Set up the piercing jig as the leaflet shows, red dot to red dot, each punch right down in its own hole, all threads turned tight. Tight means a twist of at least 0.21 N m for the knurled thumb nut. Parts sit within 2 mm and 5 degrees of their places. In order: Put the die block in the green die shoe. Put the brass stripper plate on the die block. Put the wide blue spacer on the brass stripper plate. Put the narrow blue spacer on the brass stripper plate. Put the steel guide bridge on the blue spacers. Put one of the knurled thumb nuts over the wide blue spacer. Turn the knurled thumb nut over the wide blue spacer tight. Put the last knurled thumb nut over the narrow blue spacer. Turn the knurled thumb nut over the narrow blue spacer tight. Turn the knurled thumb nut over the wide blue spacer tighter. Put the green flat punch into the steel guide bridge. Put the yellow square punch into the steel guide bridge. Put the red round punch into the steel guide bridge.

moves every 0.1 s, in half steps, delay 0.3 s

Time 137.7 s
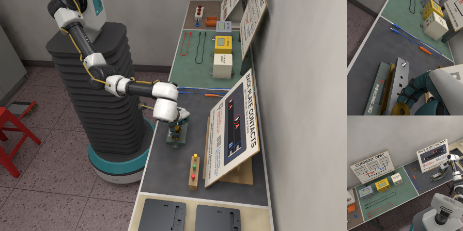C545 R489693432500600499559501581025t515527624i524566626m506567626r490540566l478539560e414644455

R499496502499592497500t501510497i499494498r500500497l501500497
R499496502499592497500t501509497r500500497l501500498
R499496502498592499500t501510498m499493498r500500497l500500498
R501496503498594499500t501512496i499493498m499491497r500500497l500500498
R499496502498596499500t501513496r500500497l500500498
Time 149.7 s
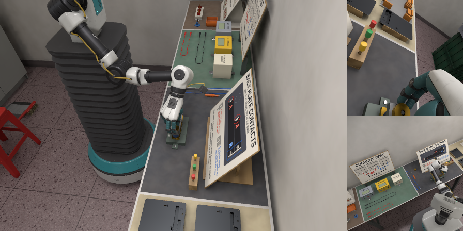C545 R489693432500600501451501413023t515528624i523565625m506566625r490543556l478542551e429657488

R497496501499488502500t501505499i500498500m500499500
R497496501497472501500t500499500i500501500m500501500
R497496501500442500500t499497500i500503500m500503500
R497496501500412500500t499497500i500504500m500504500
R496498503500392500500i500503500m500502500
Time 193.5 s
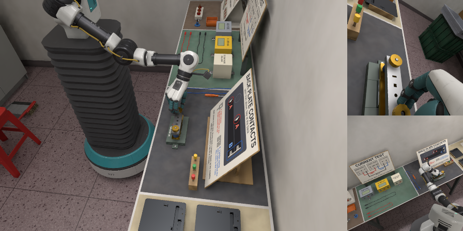C545 R493692459500600500438500422022t516528624i523564625m507565625r490542559l478541553e434646510

Rl501500500
R496496503500490500500t500503500i500499500m500499500l500500501
R496496503500476500500t500500499i500500499m501500500
R496496503500446500500t500498500i500502500m501503500
R496496503500414500500t499496500i500504500m500505500
R496498503500392500500t499497500m500504500
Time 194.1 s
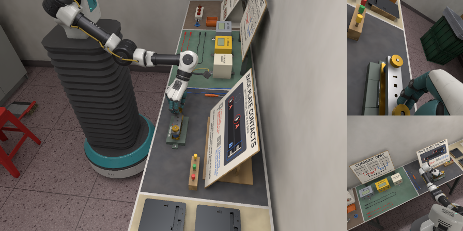C545 R493692459500600500445500417024t517526625i524564625m506566626r490543557l478541553e432649510

R497496501500384500500
R499496502500382500500i500502500r500499502l501499502
R499496502499380497500t499500500r500500504l501499504
R499496502499382497500l500500503
R499496502501384498500t499501500i500501500r500500504l500500503
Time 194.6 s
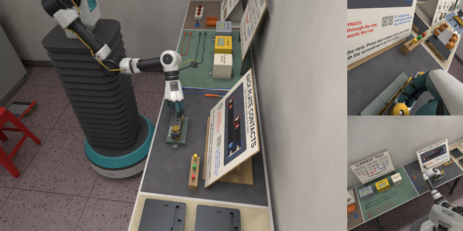C545 R493692459499600500533501406032t516523625i524568625m507570626r490542558l478541553e412665509

R501496503501386498500
R500496504501390498500
R499496502503390499500r499500502l500500501
R499496502502394501500
R499494502503396499500r500499501
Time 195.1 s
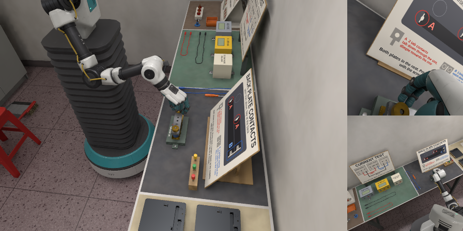C545 R493693459500600499600500491032t515524625i524570625m507570626r490542563l478540558e397665489

R501494503503396499500r500499501l501499501
R500494500503396499500
R499494502502408501500r500499501
R501494503502422501500r500499501l500500501
R500494504502434501500
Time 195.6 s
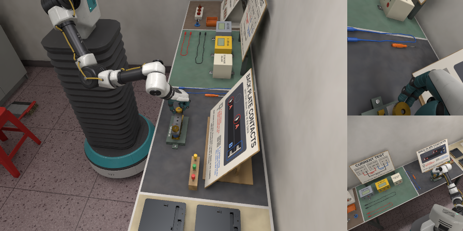C545 R493693458500600499573501569032t515524625i524570625m507570626r490541565l478539559e408652477

R498494504500440500500
R496494503500458500500
R496494503500482500500
hold
hold
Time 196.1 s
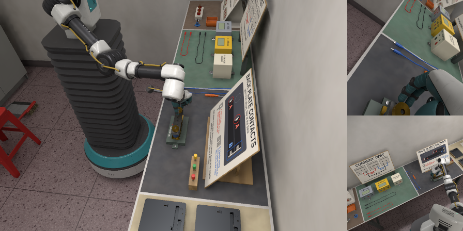C545 R493692459500600500523500597032t515524625i524570625m507570626r490540566l478539560e427637480

R496496503500506500500t500505500i500495500m499495500
R498496504500516500500
R496496503499538502500t500505499i500498500m500498499
R496496503498558499500t501511497i499496499m500495498r500501498l501500498
R496496503498568499500t501515496i499494498m500494497r500500497
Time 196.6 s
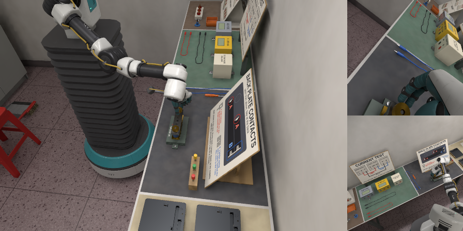C545 R493692459500600500526500596025t515527625i524567626m506567626r490540566l478539560e426638480

R498496504501578498500t502513497l501500497
R498496504501592498500t502513496i499494498m500493497r500500497
R498496504500600500500t502508498i499496499m500495499r500500497l501500497
R500496504500604500500t502509498r500500497
R501496503501606498500t502511497i499494498m499494498r500500497l500500498
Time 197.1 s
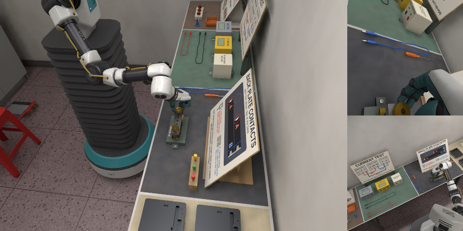C545 R493693459500600500579500561022t514529624i524566625m506567625r490540563l479539557e405654477

R501496503499608497500t502512497r500501497l500500498
R499496502498610499500t502511497i499495499l500500498
R499496502499614502500t502512497r500501498l500501498
R500496500499616502500
R500496500499618502500i499493498m500494498r500501498l500501499
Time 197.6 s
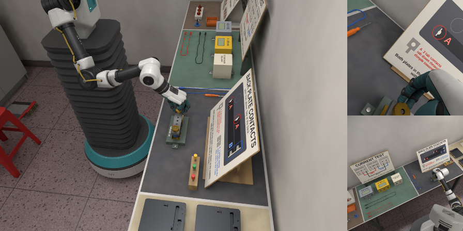C545 R493693459501600501592500460023t515529624i524566625m506566625r490541558l479540553e397666491

R500496500497622501500
R500496500498624504500
R500496500498624504500t500512497i499495499m500496499r499501499l500501499
R499496502498618504500m500497499
R497496501499610502500i500497499r500501499
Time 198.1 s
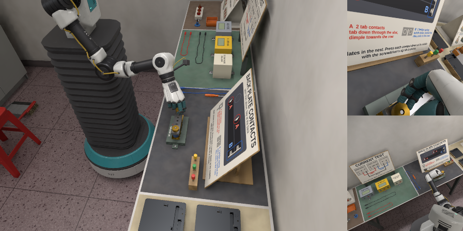C545 R493693459501600501519501402023t516528624i524565625m506565624r490542556l478541552e414664510

R496494500499592502500t502511497m500497499
R495494502500552504500r500501500
R495494502500520504500
Rt503512497
Rt504513497m500496499
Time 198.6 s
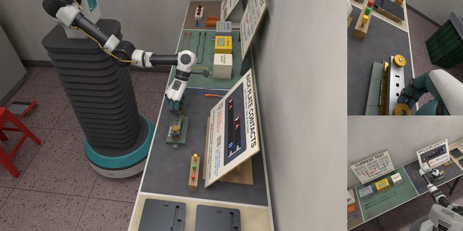C545 R493693459501600499439500421023t514527624i524565625m506565625r490543556l478542551e434647510

R495494502502496501500t502509498i499498500m500497499
R496494500502482501500t500502500i500499500m500499500
R496496500501458503500t499498500i500501500m500502500
R497496501499426502500t499497500i500503500m500504500
R496498503501400503500
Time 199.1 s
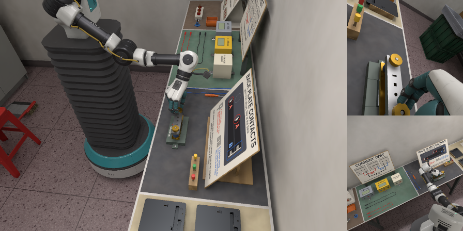C545 R493693459501600500442500419024t515527624i524565625m506565625r490543556l478542551e433648510

R495498502501386503500i500501500
R496496503500380500500t500499500i500501500r500499502l500499501
R498496504500380500500r500500503
R498496504500380500500t501500500i500501500r500500503l500499501
R501498503500382500500i500501500m500501500r500500504l501499505
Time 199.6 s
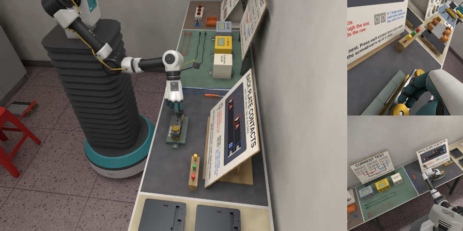C545 R493692459500600500535500406030t514523624i524568625m506569625r490543557l478541551e413664510

R501498503501386498500i500501500l501499504
R498496504503386499500r500497504
R498496504502390501500i500501500r500498504l500500502
R499496502502394501500
R499496502503394499500r500500502l500500502
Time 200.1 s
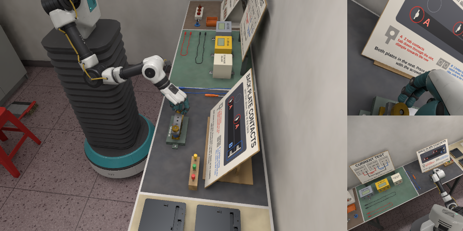C545 R493693459500600499596500473031t515523624i524569625m506570625r490542562l478540556e397666491

R499496502503396499500r500500502
R499496502502396501500l501500502
R501494503502400501500
R501494503504414500500
R498494504502428501500l500499501
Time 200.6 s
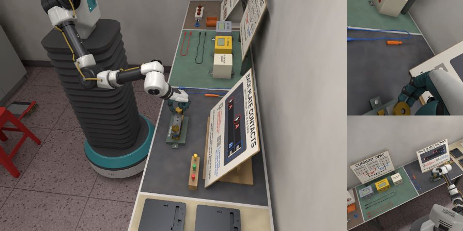C545 R493693458500600498578501563032t515523624i524570625m506570625r490540566l478540558e406654477

R496494503500438500500
R497492505500450500500
R497494505500472500500
hold
hold
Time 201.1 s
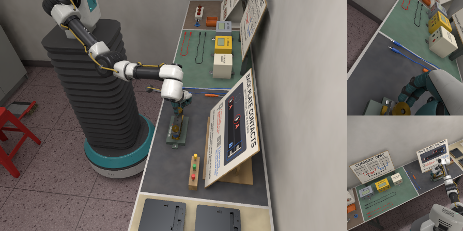C545 R493693459500600500525500597032t515523624i524570625m506570625r490540566l478539560e426638480

hold
R497496501500506500500t500505500i500496500m500496500
R499496502500516500500
R498496499499538502500m500496500
R497496501500556500500t501502499i499500500m500499500
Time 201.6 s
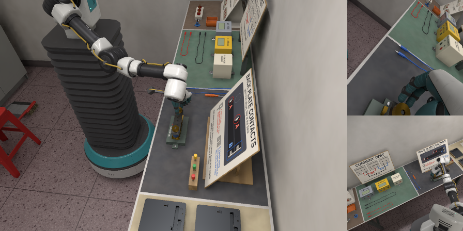C545 R493693459500600500523500597030t515524624i524569625m506569625r490540566l478539560e427637480

R496496503500568500500t501509497i499497499m500497498r500500498l501501498
R496496503500576500500t502516495i499493498m500494497r500500497
R498496504498590499500t502518495i499492498m500492497l501500497
R498496504499598497500t503518494i499490497m500491497r500500497l501500497
R500494504499600497500r500500497
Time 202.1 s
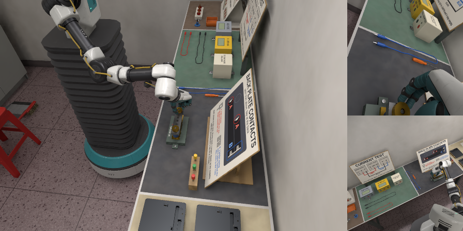C545 R493693458499600500567501574023t514530623i524567625m506567624r490540565l479539558e411650477

R500496504501600498500m500491497r500500497l500500498
R501496503501604498500t502517495r500500497l500500498
R501494503500608500500t502517495i499491498m499492497l500500498
R501494503497612501500t502516495i499492498m499493497r500501497l500501498
R502496501497616501500t502515496m499494498l500501498
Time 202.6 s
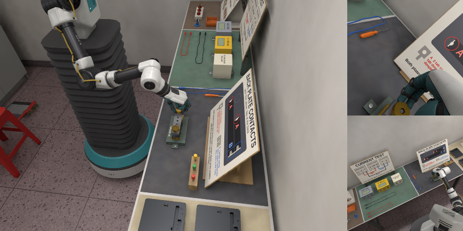C545 R493693458500600501600500493021t515530623i524566625m507565624r490540561l479539555e396663486

R502496501497618501500t502514496i498494498m500495498r500501498l500501498
R502496501499620502500t502513497i498494499m500496499r500501498
R502496501499622502500i499495499m500497499l500501499
R501496498499622502500t502513497r499501499
R500496500499618502500t502513497i500496499r499501499
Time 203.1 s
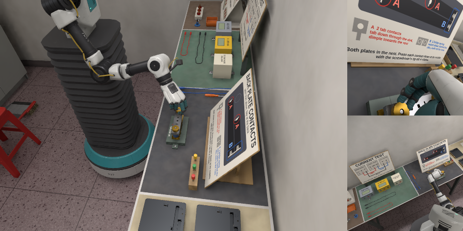C545 R493693459501600501544501410022t515529624i524566625m506564624r490541557l478541552e409666507

R500494500498612504500t503512497i499497499m500498499r499502499
R498494499498600504500t503511497i499498499
R498494499499562502500m500499500
R496494498499526502500
Rt505513497i500497499m500497499
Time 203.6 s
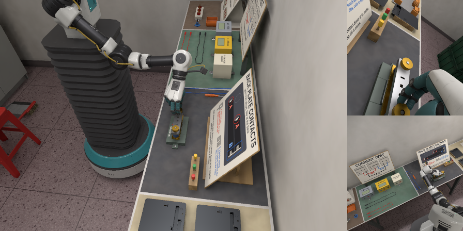C545 R493693459501600500442500419023t513528624i523565625m506565624r490543556l478542551e431650510

Rt505515496i500496499m500496498
R496494498501498503500t504512498i500497500m500497499
R496494498501484503500t501504499i500499500m500499500
R498494499501464503500t499499500i500501500m500502501
R498496499500432500500t499497500i500504500m500504501
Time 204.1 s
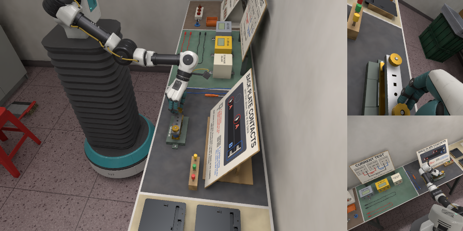C545 R493693459501600500438500421022t513528624i524565625m506565624r489543556l478542551e434647510

R497498501500404500500m500504500
R494498503499388502500i500501500
R495496504499382502500
R496496503499380502500t500501499
R499498502500378500500r500499502l500499502
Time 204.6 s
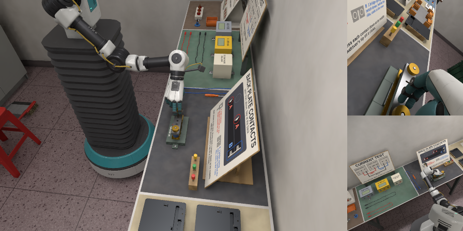C545 R493693458501600500499500400031t513523625i524569625m506569625r489543556l478542551e419661511

R499498502500382500500t502500500i500501500m500501500r501496504l500499503
R498498504500382500500r500498506l500499503
R500496504502386501500i500502500r500499504l500500503
R500496504502388501500m501500500r500500504l500500503
R499496502502392501500r500500504
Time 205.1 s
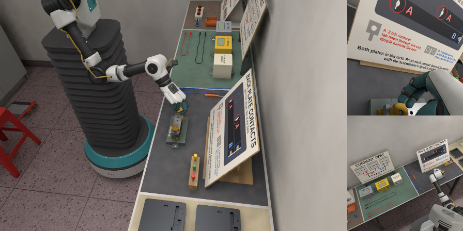C545 R493693458500600499587500450030t514524624i524568625m506570625r490540560l478540554e399667496

R499498502502394501500t501500500r500499503
R499496502503396499500r500500502l501500502
R499496502503396499500r500500501
R499494502503396499500
R498494504503412499500r500500501l500499501
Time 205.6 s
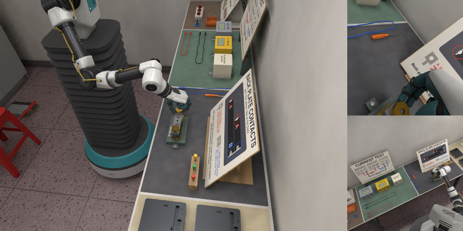C545 R493693458500600499590501543031t515524624i524570625m507570625r490540565l478540557e401657479

R498494504502430501500
R498494504501438503500
R498492504500444500500l501499501
R497494505500464500500
hold
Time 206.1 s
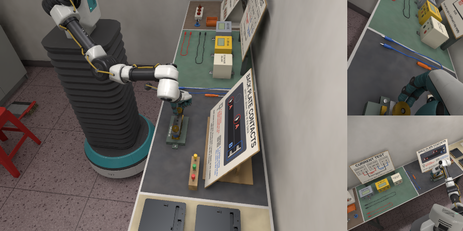C545 R493693458500600500537500593031t515524624i524570625m507570625r490540566l478539559e422642479

hold
hold
hold
R498496504500506500500t500504500i500497500m500496500
R500496504500516500500
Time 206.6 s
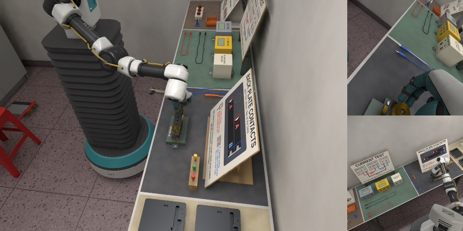C545 R493693458500600500521500598031t515524624i524570625m507570625r490540566l479539560e428636480

R498496504500538500500t500504500m500496500
R497496501498558499500t500499500i500501500m500501500
R495496502500566500500t501509498i499497500m500497499r500500498l500500499
R496496503501576498500t502518494i499492498m499492497r500500497l500500497
R498498504501590498500t503524492i499489497m499488496l501500497
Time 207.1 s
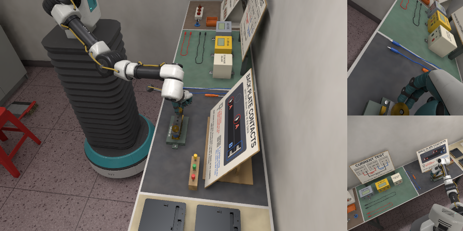C545 R493693458500600499545501589025t515527624i524568625m507566625r490540566l479539560e419645478

R500498504500598500500t503521493r500500497
R500496504500602500500r500500497l501501497
R500496504498602499500t502518495i498491498m500492497
R500496504498604499500t502516495i498492498r500500497l500500498
R501496503498608499500t502515496i499493499m500494498r500500497l500500498
